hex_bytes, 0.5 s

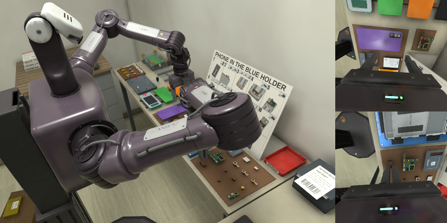R 56 671 630, 1 100 0, 89 -1 46, 6. L 3 626 984, -1 100 0, 89 1 46, 81. Base. Camera 723, -7 58 81, 99 11 0

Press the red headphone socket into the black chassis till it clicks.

CC47EC830800800800F7C8057FF801800800800438800800800
